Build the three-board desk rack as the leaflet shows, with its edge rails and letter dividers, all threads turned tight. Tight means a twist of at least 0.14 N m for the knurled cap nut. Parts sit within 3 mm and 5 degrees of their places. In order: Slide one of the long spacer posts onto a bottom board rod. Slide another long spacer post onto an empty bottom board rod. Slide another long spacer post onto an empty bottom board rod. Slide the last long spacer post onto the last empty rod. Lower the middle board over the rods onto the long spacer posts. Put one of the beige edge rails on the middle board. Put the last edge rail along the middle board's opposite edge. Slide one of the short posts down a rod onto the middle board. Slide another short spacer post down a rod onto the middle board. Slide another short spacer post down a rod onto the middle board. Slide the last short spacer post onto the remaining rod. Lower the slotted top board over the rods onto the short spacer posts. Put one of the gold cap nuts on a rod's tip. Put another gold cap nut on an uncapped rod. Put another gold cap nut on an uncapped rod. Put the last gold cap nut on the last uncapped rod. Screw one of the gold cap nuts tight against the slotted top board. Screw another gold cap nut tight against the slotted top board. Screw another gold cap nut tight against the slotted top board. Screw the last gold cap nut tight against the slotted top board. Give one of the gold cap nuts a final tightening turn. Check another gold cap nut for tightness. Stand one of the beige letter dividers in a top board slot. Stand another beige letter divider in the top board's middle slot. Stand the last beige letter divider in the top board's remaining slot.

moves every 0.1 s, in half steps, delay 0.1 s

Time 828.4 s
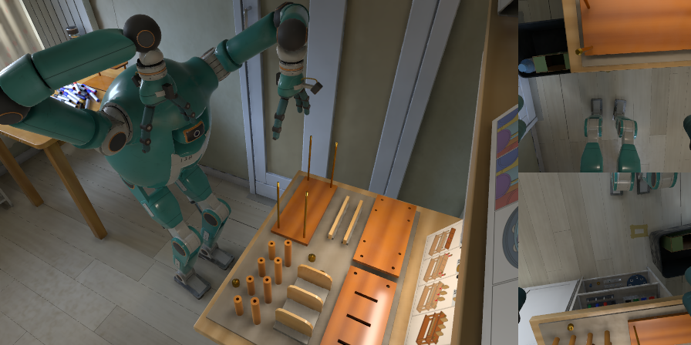C542 R437612419499600500558500581126t500425646i512574647m488574647e371572393 L516626445500600500443500418126t500575645i512426647m488426647e519580519

hold
R498494501e494488511 L500492500
R498480501499500498500e481460529 L498476501499500498500e506500498
R497460503e473432547 L497458503e507494497
R497448503497500499500e471416558 L497446503497500499500e501480497
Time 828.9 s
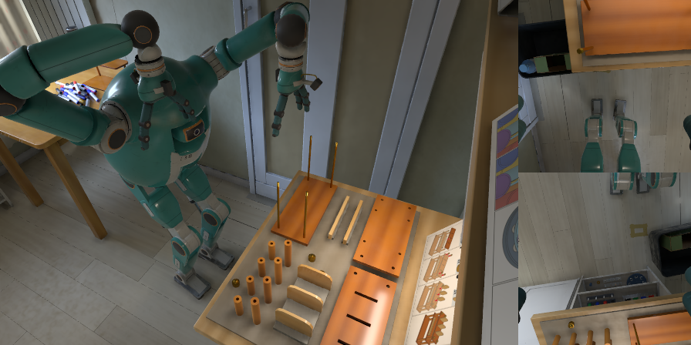C542 R436607420500600500558500581126t500425646i512574647m488574647e367564399 L515620446501600500443500418126t500575645i512426647m488426647e520579518

R496440501497500499500e473414564 L497438503e492470497
R496442501e476418561 L496442501499500498500e488466496
R496452500499500498500e482428548 L498452501e484464498
R499458498e488438530 L500456500e480462499
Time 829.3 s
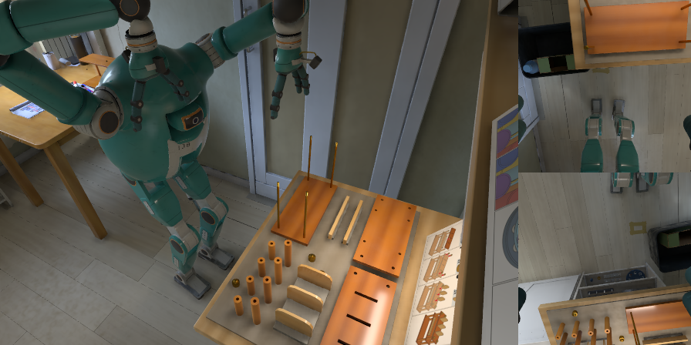C542 R435595420501600499558501581126t500425646i512574647m488574647e362547411 L515608446502600499443500418126t500575645i512426647m488426647e517572518

R502460499e495448515 L500460500e477464500
R502464499e500456504 L501466497e471468498
R504474499501500502500e504462500 L503478497501500502500e468474495
R509490495501500504500e510472498 L507498495501500504500e472490494
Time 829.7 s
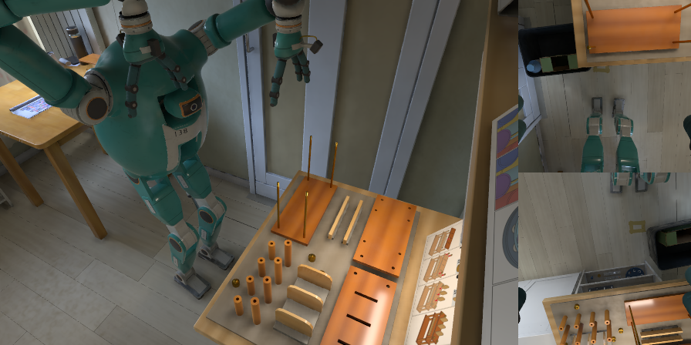C542 R436587420501600499558501581126t500425646i512574647m488574647e362537413 L515599446502600499443500418126t500575645i512426647m488426647e511564517

R510506492503500503500e513490495 L507514495503500503500e488508492
Re508504493 L505516496
hold
hold
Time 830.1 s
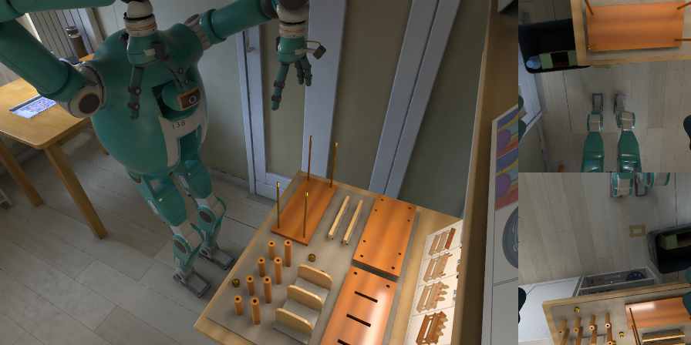C542 R437588419499600500558500581126t500425646i512574647m488574647e364536412 L516603445500600501443501418126t500575645i512426647m488426647e510566516

hold
L499496503 B501499502
B505496510
B511492524
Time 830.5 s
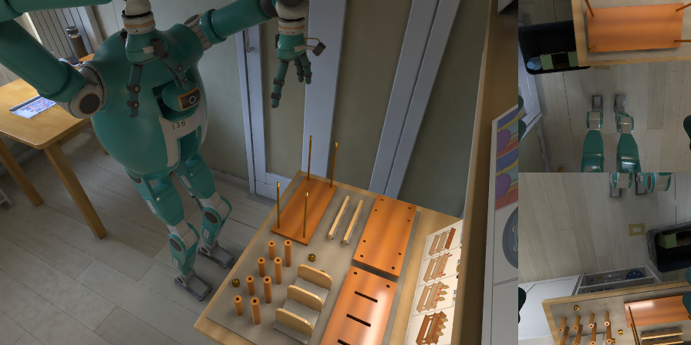C542 R438588419500600500557500582126t500425646i512574647m488574647e365536411 L517601446500600500443500418126t500575645i512426647m488426647e510566516

B517487539
B523482551
R501500497 B528479560
B532477568
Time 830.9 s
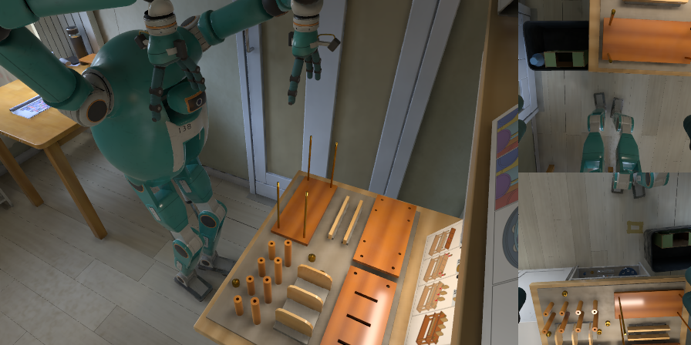C542 R454588413500600500545500589126t500425646i512574647m488574647e383536395 L528601452500600500456501410126t500575645i512426647m488426647e511566520

B534476572
B535475574
B535476573
B533477570
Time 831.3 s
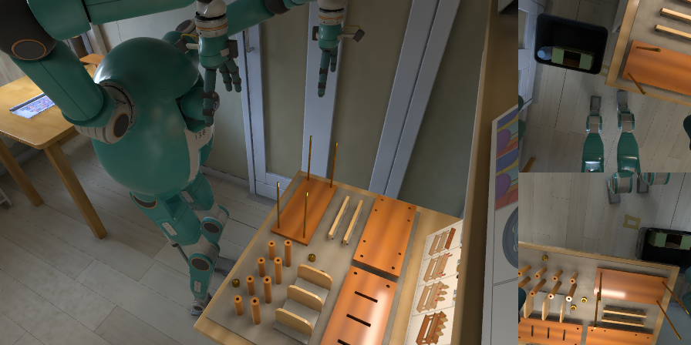C542 R480588409499600500525500597126t500425646i512574647m488574647e414536377 L544602463500600500476501403126t500575645i512426647m488426647e513566526

B529479563
B524482553
B519486541
B513491528
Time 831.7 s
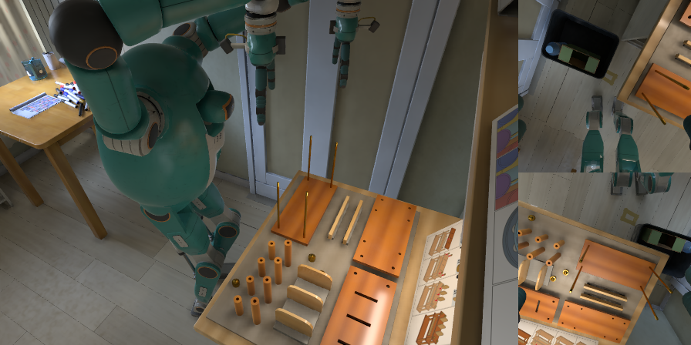C542 R500588410499600500509500600126t500425646i512574647m488574647e440536367 L554602473500600501493501400126t500575645i512426647m488426647e513566531

B506496514
hold
hold
hold
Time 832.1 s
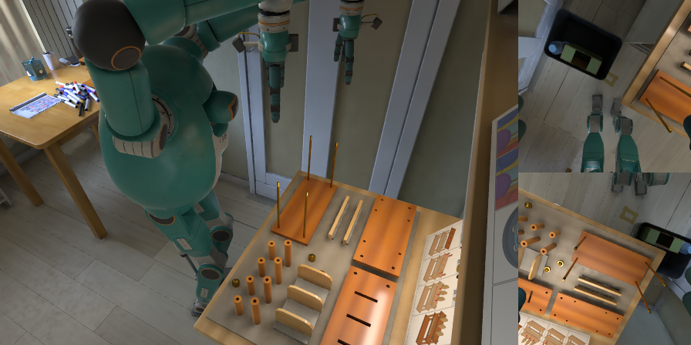C542 R502588411500600500506500600126t500425646i512574647m488574647e444536366 L555601476500600500495500400126t500575645i512426647m488426647e512566532

hold
hold
hold
hold
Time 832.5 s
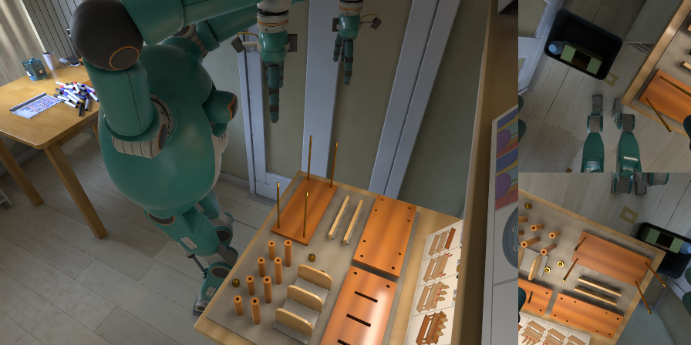C542 R503588411500600500506500600126t500425646i512574647m488574647e444536366 L555602475500600501495501400126t500575645i512426647m488426647e512566532

L498500501
R499500498
R502500493
R501498487499500498500
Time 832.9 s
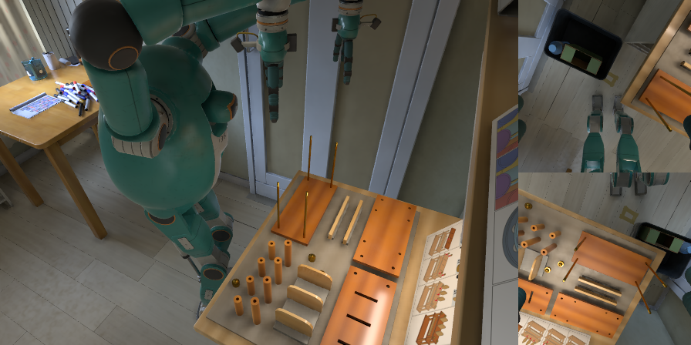C542 R502588411500600500506500600126t500425646i512574647m488574647e444536366 L555602476500600501495501400126t500575645i512426647m488426647e512566532

R502496478499500496500e485500495
R501496470498500494500e480500493
R501494463498500494500e476502488
R502494454497500493500e472504483
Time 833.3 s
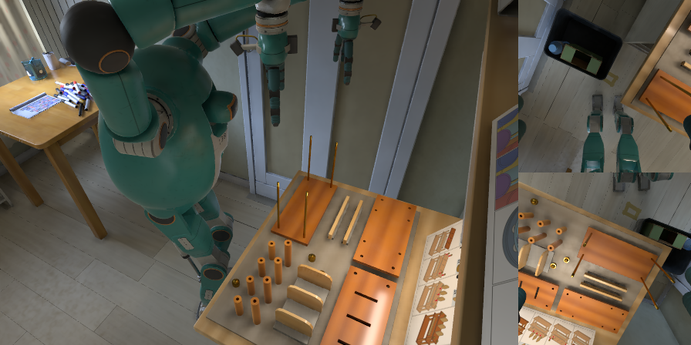C542 R503587405503600499506501600126t500425646i512574647m488574647e440537364 L555602476500600501495501400126t500575645i512426647m488426647e512566532

R501496446497500493500e469506482
R499496441497498493500e466510479
R496498435497498493500e465514475
R495500431497498493500e463518471
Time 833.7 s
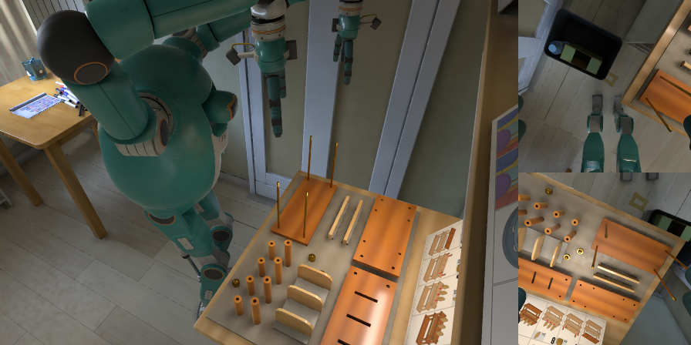C542 R503586392509600498505502600126t500425646i512574647m488574647e433539359 L555602476500600501495501400126t500575645i512426647m488426647e513566532

R492504430500496494500e463520471
R490510429500494494500e464524469
R491516431498492494500e466528468
R489522432499490496500e469532469
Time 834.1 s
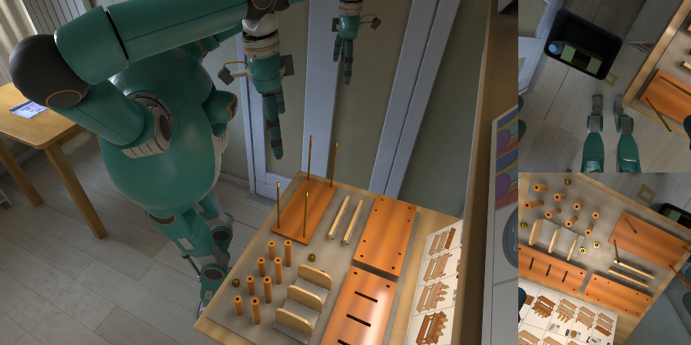C542 R501588377514599498501502600126t500425646i512574647m488574647e425545352 L555601476500600500495500400126t500575645i512426647m488426647e512566532

R490530435501488497500e474536467
R492534441501486497500e478540466
R493540449502484499500e483540466
R494548457501480502500e493542466
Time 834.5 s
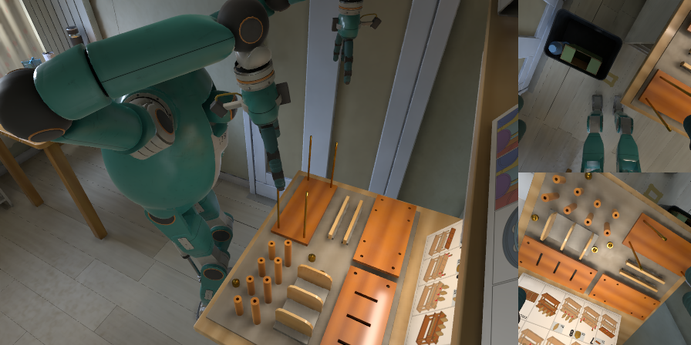C542 R500596365515599502490500600126t500425646i512574647m488574647e421553344 L555602476500600501495501400126t500575645i512426647m488426647e513566532

R500550466501478502500e497542469
R503554473501476502500e504544471
R504556483501472504500e511542472
R505554492501470504500e515542473
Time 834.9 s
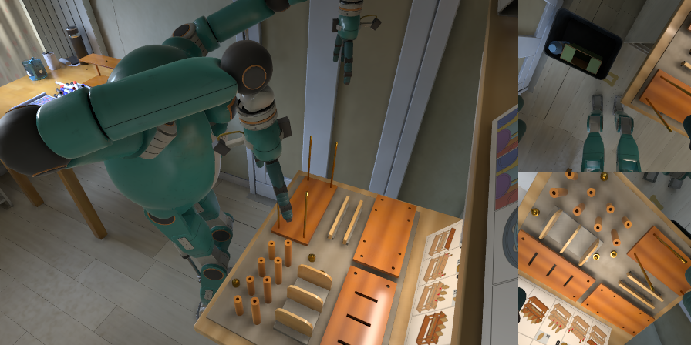C542 R500607359513599506471498596126t500425646i512574647m488574647e421562338 L555602476500600501495501400126t500575645i512426647m488426647e513566532

R508554499500468504500e520540475 L500498500
R510554505497466503500e526536479
R512550510497466503500e528530483
R514544514497468503500e529524487
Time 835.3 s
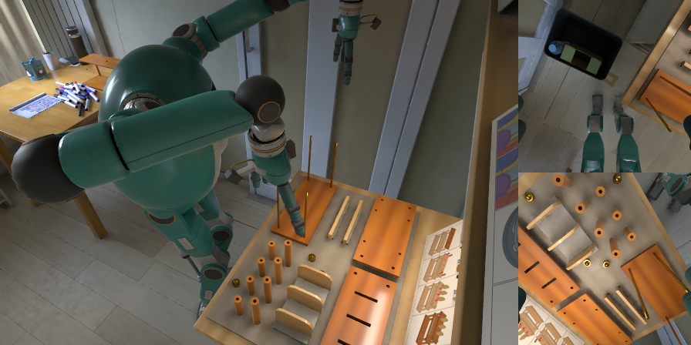C542 R503618360509599508449498586126t500425646i512574647m488574647e426570333 L555601476500600501495501400126t500575645i512426647m488426647e512566532

R511544517497468503500e533520492
R511538517495468504500
R511532517495468504500
R509530518495470504500
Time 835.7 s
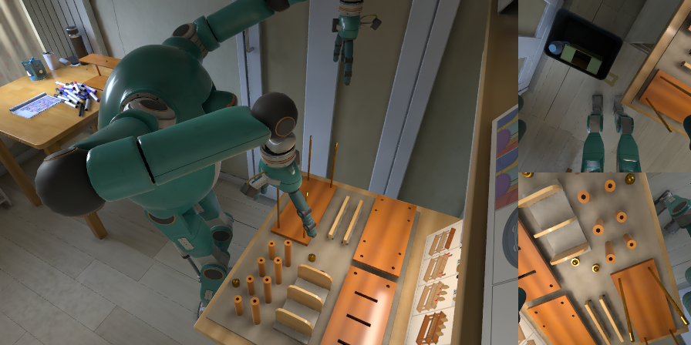C542 R505627364504600506430498571126t500425646i512574647m488574647e433574331 L555602476500600501495501400126t500575645i512426647m488426647e512566532

R506526517494472502500
R506520515494476502500e524502501
R507516512494480502500e520498501
R507514512494482502500e518498502
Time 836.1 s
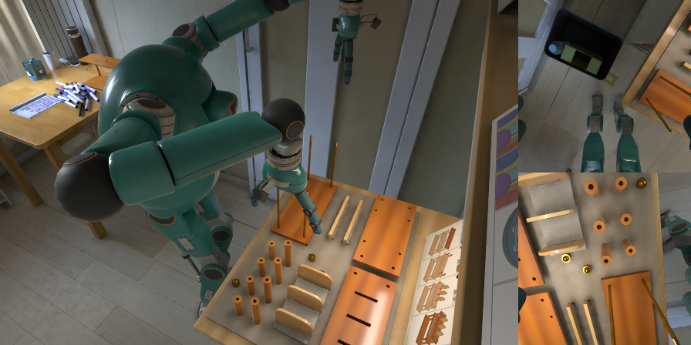C542 R506631367501600503418500557126t500425646i512574647m488574647e438575331 L555601476500600501495501400126t500575645i512426647m488426647e512565532

R503514507496484501500e516500502
R502508506498488501500e509500501
R501502504498492501500e504498500
R501504502
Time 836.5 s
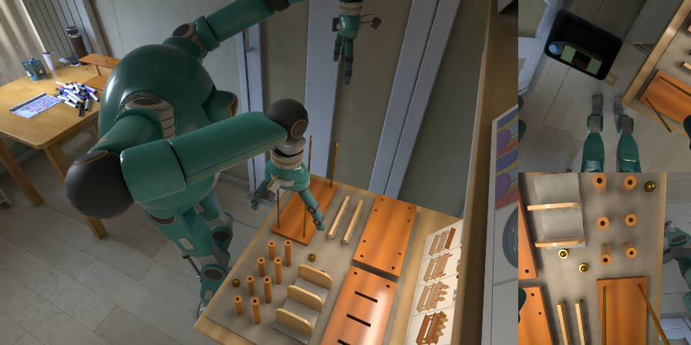C542 R507633368500600500413500549126t500425646i512574647m488574647e441575331 L555601476500600500495500400126t500575645i512426647m488426647e512565532

hold
hold
hold
hold
R500506500t500506500i500494500m500494500 L487506499498486505500e498494507
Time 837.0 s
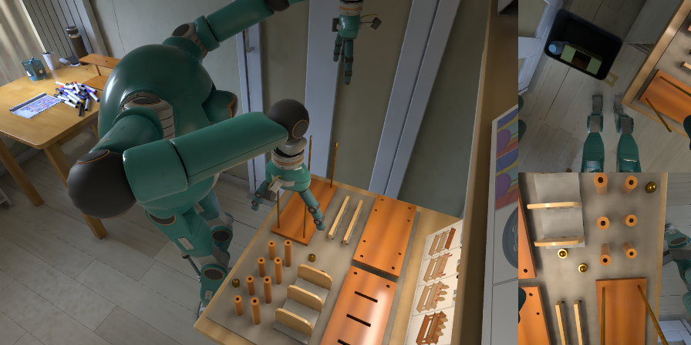C542 R507633368500600500413500549126t500425646i512574647m488574647e441575332 L555602476500600501495501400126t500575645i512426647m488426647e512566532

R500512500t500512500i500488500m500488500 L476512499497470508500e496490517
R501514502t500511500i500489500m500489500 L470516499495462510500e496494523
R501514502501500502500t500510499i500490499m500490499 L466516500494460511500
R501516502t500507500i500489500m500489500 L463520499494458513500
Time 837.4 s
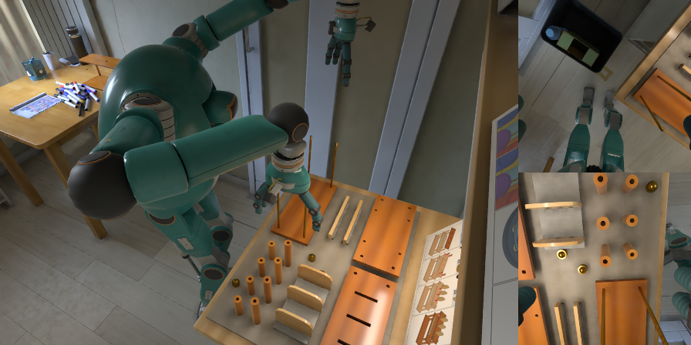C542 R507636368500600500413500549109t500436646i512562647m488562647e442575331 L550604475495600497517498401126t500575645i512426647m488426647e511565537

R500514500t500506500i500489500m500489500 L463520497494456513500
R500516500t500505500i500488500m500488500 L461520498492454514500
R501518502t500506500i500489500m500489500 L459520499492452514500
R501520502501498502500t500507500i500489500m500489500 L459520499492452514500
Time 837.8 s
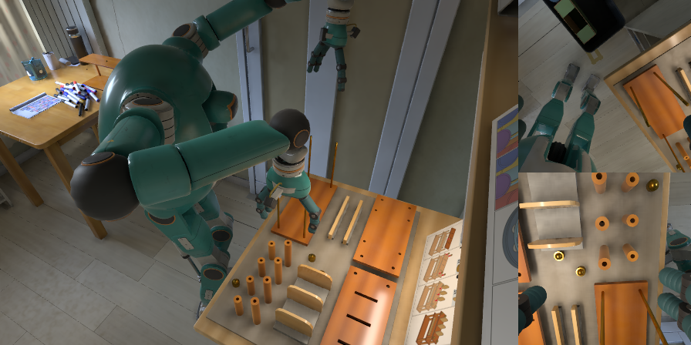C542 R507639368499600501413499549088t500444646i512549647m488549647e442576331 L541609474488599489548496412126t500575645i512426647m488426647e511567544

R501524502t500508500i500488500m500488500 L461520498492454512500
R501526502501500502500t500509500i500488500m500488500 L461522500491454510500
R501526502501500502500t500509500i500488500m500488500 L460522501489454511500
R500524500501500502500t500509500i500488500m500488500 L459520499488452509500
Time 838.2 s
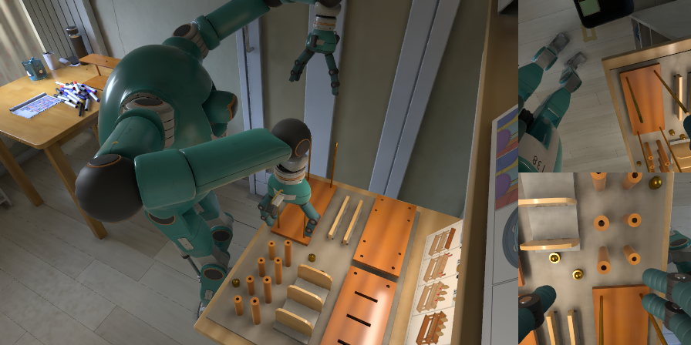C542 R507644369497600501412497548065t500453646i512535647m488535647e444577331 L533613474486597478576496435126t500575645i512426647m488426647e508568554

R502524499503500501500t500509500i500488500m500488500 L459520499488454507500
R503520501t500511500i500494500m500494500 L457520499487454505500
R501518502501500502500t500512500i500494500m500494500 L459522499485454506500
R500514500t500512500 L459520499485454506500
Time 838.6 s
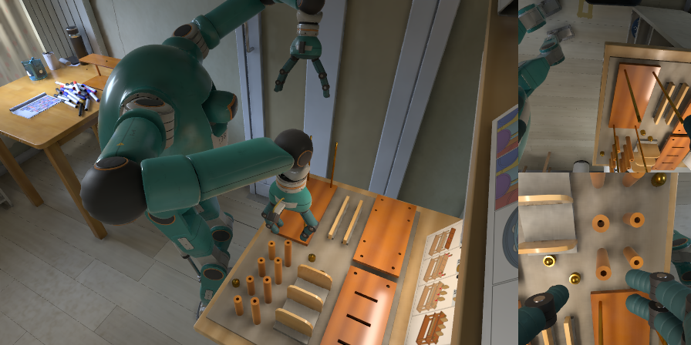C542 R508649369496600502412496548042t500465646i512524647m488524647e445578331 L524618473492593465593495465126t500575645i512426647m488426647e503568565

R500512500t500503499i500497499m500497499 L460520501487454505500
R500512500t500511496i500490497m500490497 L461518500487458505500
R500512500t500503500i500499500m500499500 L463518499488462502500
R500512500t500510498i500494499m500494499 L468516500491466504500
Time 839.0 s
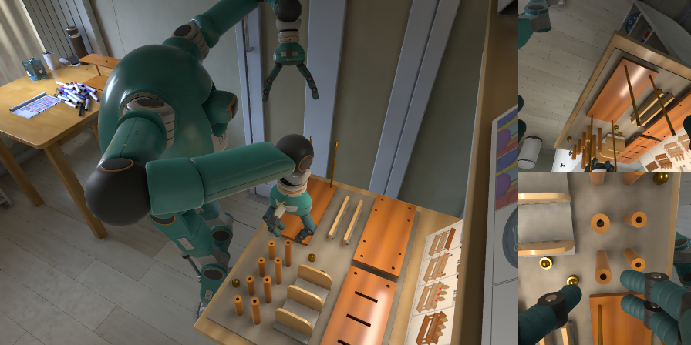C542 R508652369496600502412495548024t500476644i512517645m488517645e446579331 L515622472502589455600496497126t500575645i512426647m488426647e497567572

R500510500t500499501i500504501m500504501 L473512497491470504500
R500506500t500500501 L484508498494482502500
R500502500 L494502500498494501500
L500500500
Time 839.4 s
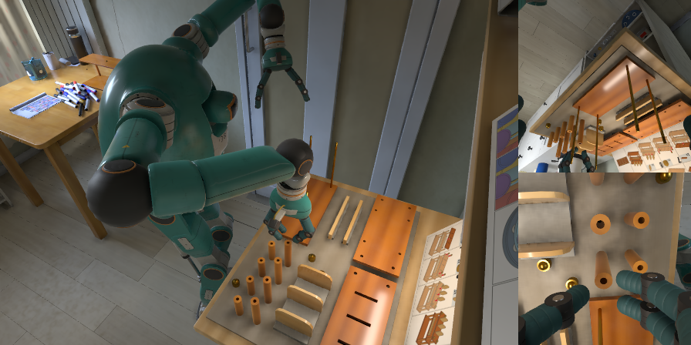C542 R508654369496600502412495548024t500478645i512519646m488519646e446579331 L511624472510587451599497515126t500575645i512426647m488426647e495566574

hold
hold
hold
R502516499
R504532500
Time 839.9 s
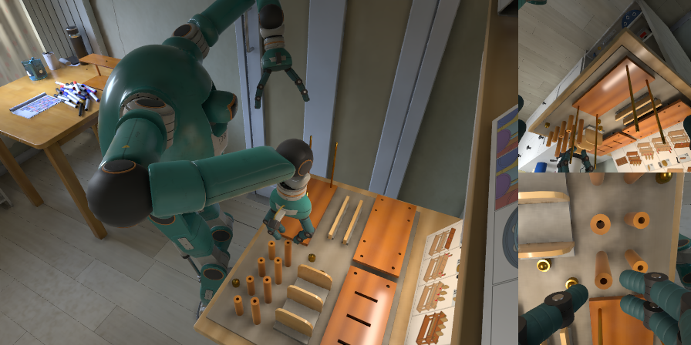C542 R508654369496600502412495548026t500478645i512520646m488520646e446579331 L511624472509587451599498515126t500575645i512426647m488426647e495566574

R504538500
R502532499
R500518500
hold
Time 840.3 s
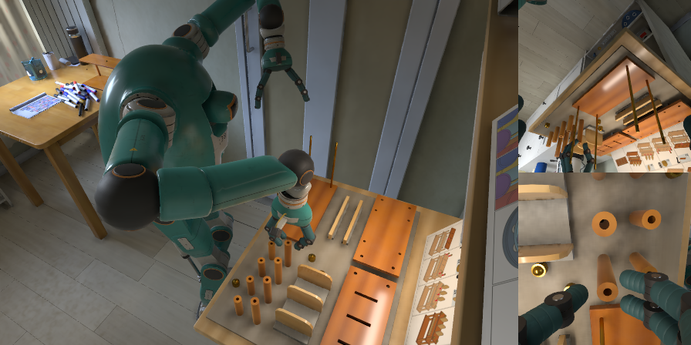C542 R508661369496600502412495548026t500478645i512520646m488520646e449581331 L511624472509587451599498515126t500575645i512426647m488426647e495566574

R500500500
hold
Rt500504500i500497500m500497500
Rt500505500i500496500m500496500
Rt500505500
Rt500505500i500496500m500496500
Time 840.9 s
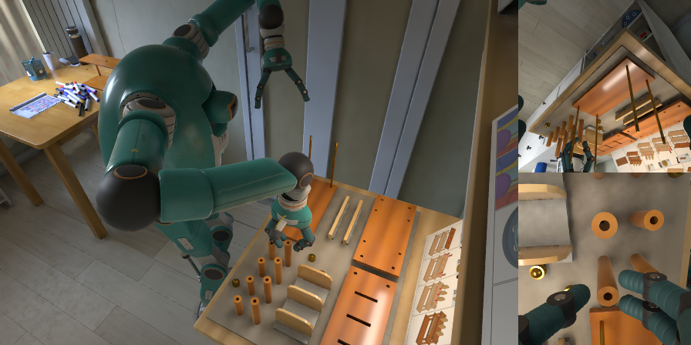C542 R508661369496600502412495548019t500481645i512518646m488518646e448581331 L511624472509587451599498515126t500575645i512426647m488426647e495566574

Rt500505500i500496500m500496500
Rt500505500i500496500m500496500
Rt500505500i500496500m500496500
Rt500499500i500496500m500501500
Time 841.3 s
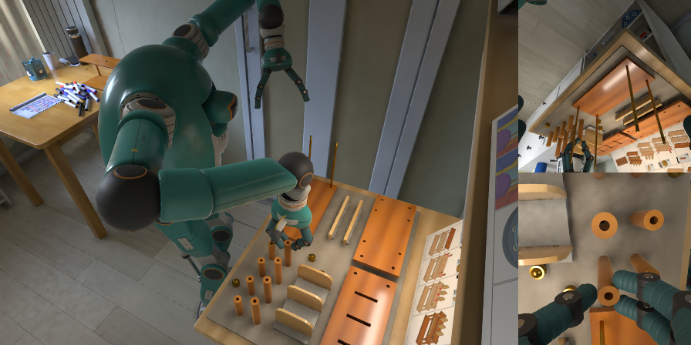C542 R508661369496600502412495548011t500486646i512514646m488514646e448581331 L511624472509587451599498515126t500575645i512426647m488426647e495566574

Rt500506498i500496499m500496499
Rt500512494i500492496m500491496
R500496500t500516493i500491496m500489496
R501474502t500511495i500493497m500492497
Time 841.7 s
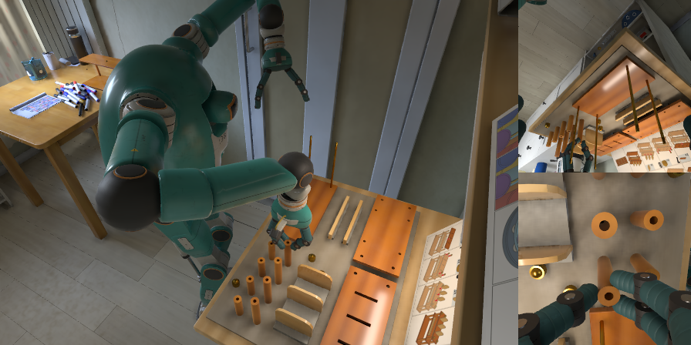C542 R508661369496600502412495548007t500488645i512512646m488513646e448581331 L511624472509587451599498515126t500575645i512426647m488426647e495566574

R503446503t500511496m500491497
R508414516
R517390528i500493497e514472508
R520378535t500511495i500492497m500490496
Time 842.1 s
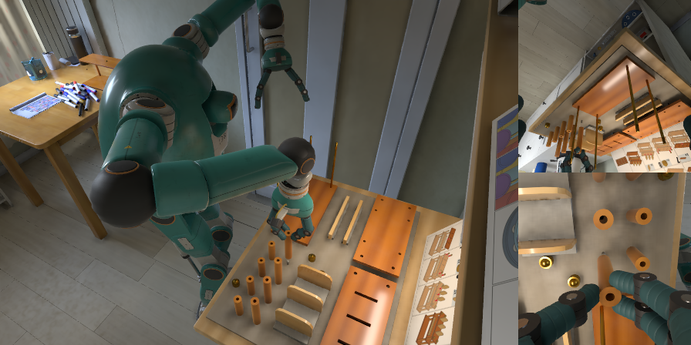C542 R509647371496600502412496548007t500489645i512512646m488513646e448577332 L511624472509587451599498515126t500575645i512426647m488426647e495566574

R521378537t500513494i500490497m500488496
R521380537501500502500t500515493i500489496m500487495
R523386536t500515492
R520410535i500489495
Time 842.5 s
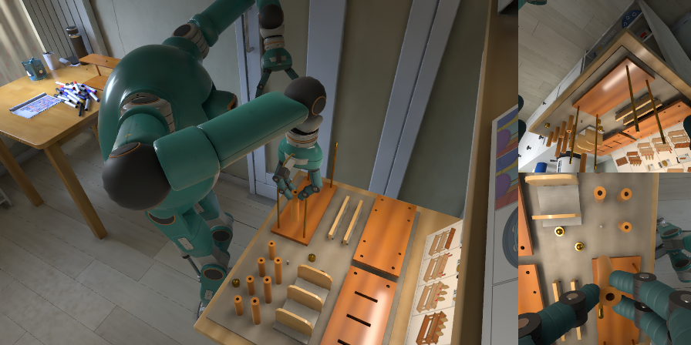C542 R514621379496600502412495548006t500489645i512511646m488513646e456572336 L511624472509587451599498515126t500575645i512426647m488426647e495566574

R520444535m500487494
R533474554e554484529
R548492580e574484542
R560500599
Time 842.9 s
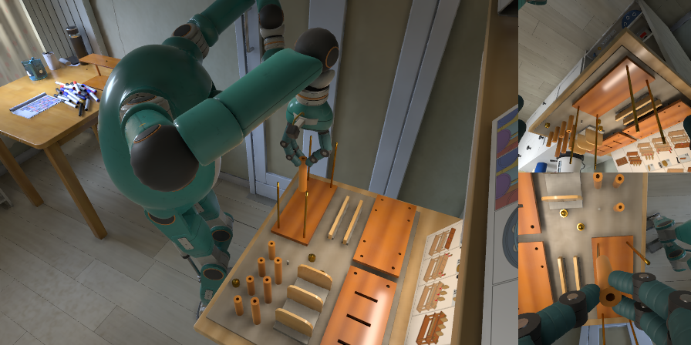C542 R520610389496600502412495548006t500489645i512511646m488513646e468569343 L511624472509587451599498515126t500575645i512426647m488426647e495566574

R566502610
R566502612
R567500613502500499500
R566500612
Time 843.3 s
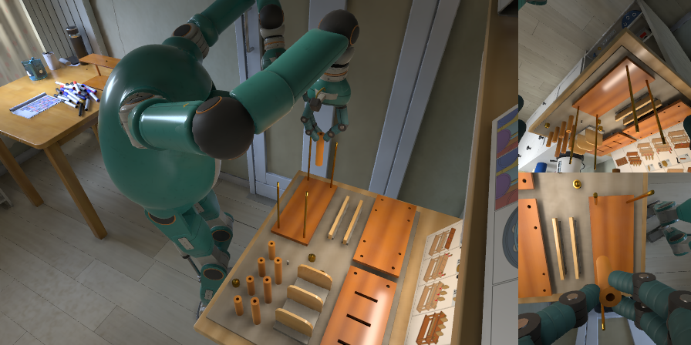C542 R533610413495600502412495548006t500489645i512511646m488513646e489568360 L511624472509587451599498515126t500575645i512426647m488426647e495566574

R562500605
R546504581
R531508552
R516506524
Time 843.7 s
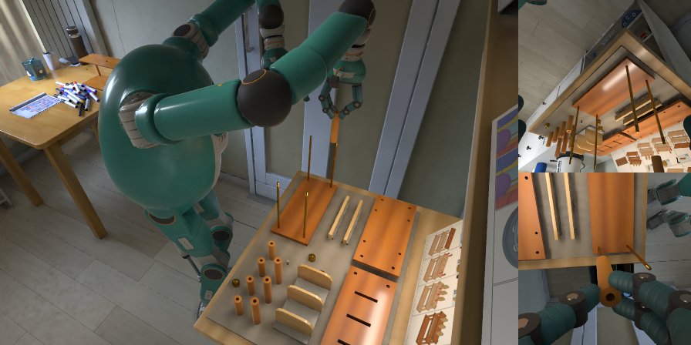C542 R545611433495600502412494548006t500489645i512511646m488513646e500568376 L511624472509587451599498515126t500575645i512426647m488426647e495566574

hold
hold
hold
R501506497501500502500
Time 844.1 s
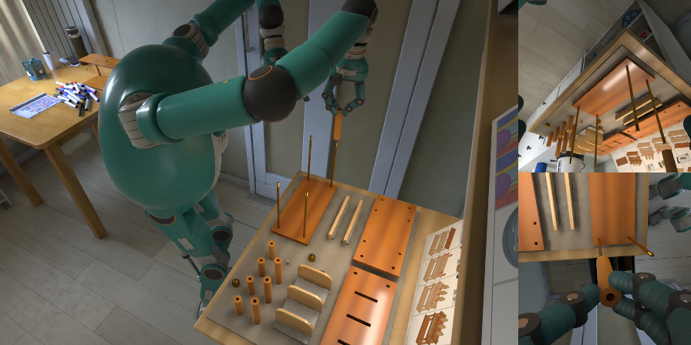C542 R546611435495600503412495548006t500489645i512511646m488513646e500568377 L511624472509587451599498515126t500575645i512426647m488426647e495566574

R505514496e501502497
R505518496501500504500e501504497
R503516497
R502512499
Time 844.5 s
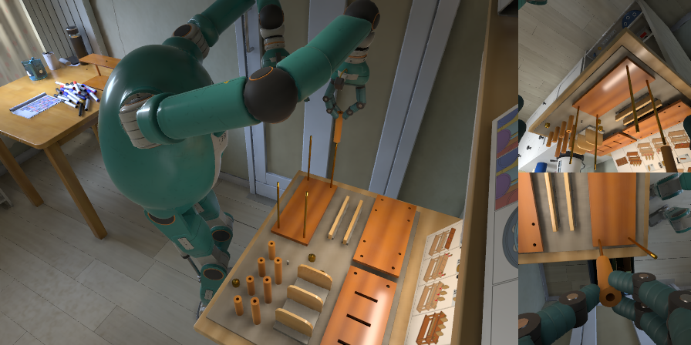C542 R546614434493600503413492548006t500489645i512511646m488513646e500569377 L511624472509587451599498515126t500575645i512426647m488426647e495566574

R500514500
R500510500
hold
hold
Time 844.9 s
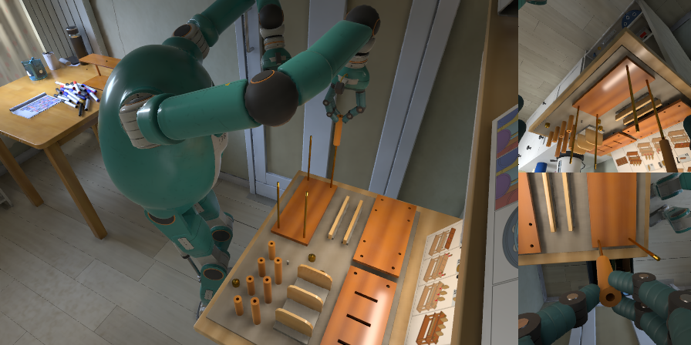C542 R547616434493600503413493548006t500489645i512511646m488513646e501570376 L511624472509587451599498515126t500575645i512426647m488426647e495566574

hold
R500532500
R500566500
R500592500
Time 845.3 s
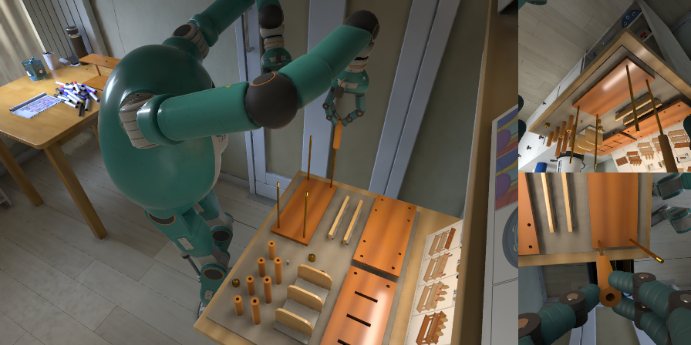C542 R546623434493600503413492548006t500489645i512511646m488513646e501573375 L511624472509587451599498515126t500575645i512426647m488426647e495566574

R500598500
R500602500
R500602500
R500596500
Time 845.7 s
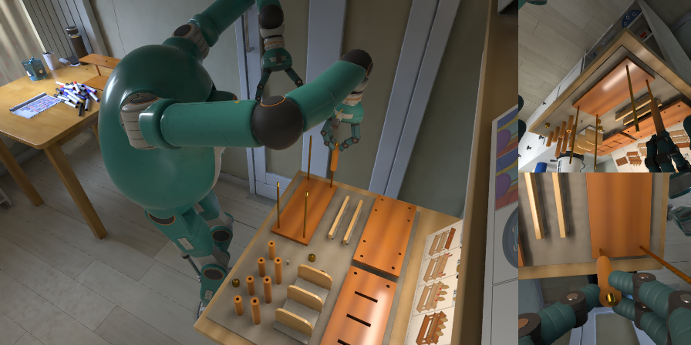C542 R547645434493600503413492548006t500489645i512511646m488513646e503583373 L511624472509587451599498515126t500575645i512426647m488426647e495566574

R500584500
R499560498
R499534498
R500514500t500514494m500486494
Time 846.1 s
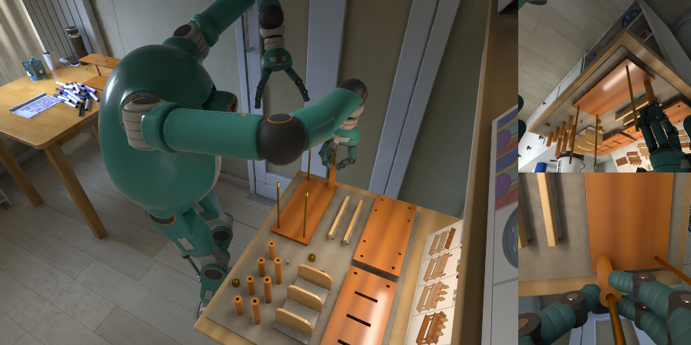C542 R547658434493600504413492548006t500489645i512511646m488513646e504590373 L511624472509587451599498515126t500575645i512426647m488426647e495566574

R500506500
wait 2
Rt500511495i500493497m500489496
Rt500504499i500497499m500496499
Rt500499500i500501500m500501500
Rt500498500i500502500m500502500
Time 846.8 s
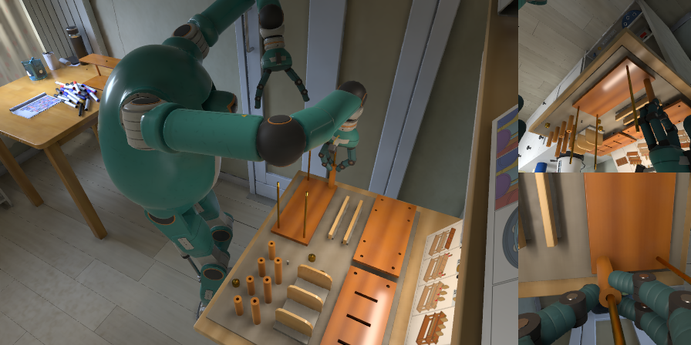C542 R547658434494600504413493548007t500488645i512511646m488513646e504590373 L511624472509587451599498515126t500575645i512426647m488426647e495567574

Rt500497500i500503500m500503500
Rt500496500i500504500m500504500
Rt500491500i500508501m500507500
Rt500493500i500508501m500507500
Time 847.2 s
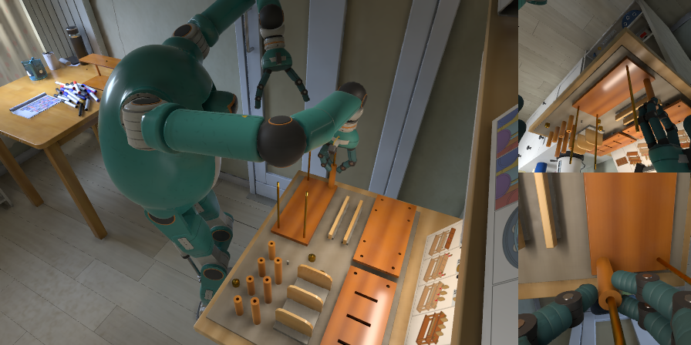C542 R547659434493600504413492548015t500484645i512515646m488517646e504590373 L511624472509587451599498515126t500575645i512426647m488426647e495566574

Ri500505500m500503500
Ri500502500
R500494500
R500468500
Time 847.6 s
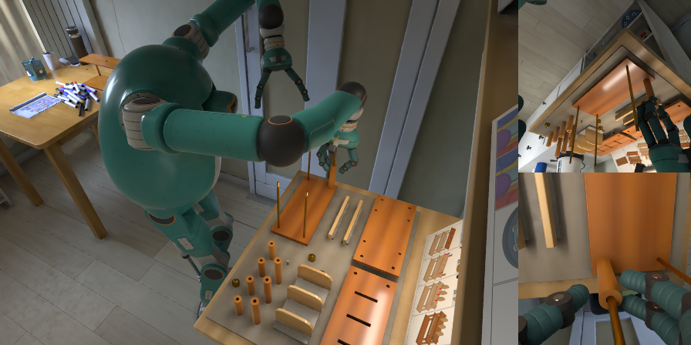C542 R547659434493600504413492548026t500478645i512521646m488522646e504590373 L511624472509587451599498515126t500575645i512426647m488426647e495566574

R500438500
R500408500
R500388500
R500378500e489436511
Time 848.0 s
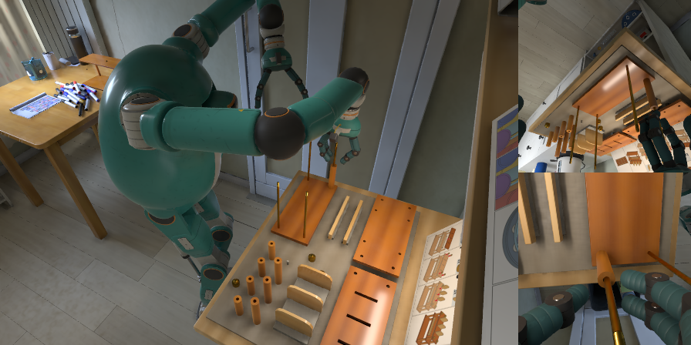C542 R547644434494600504413493548026t500478645i512521646m488521646e503581373 L511624472509587451599498515126t500575645i512426647m488426647e495566574

R498380501
R491394488
R482412470
R466448440
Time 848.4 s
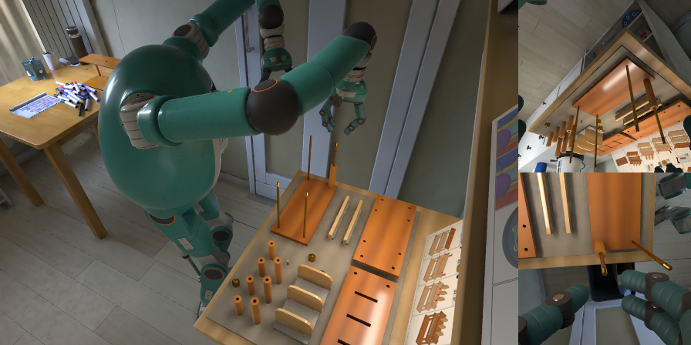C542 R545619432494600504413493548026t500478645i512521646m488521646e499570373 L511624472509587451599498515126t500575645i512426647m488426647e495566574

R451484416499500498500
R441512403
R441526403
R442542405
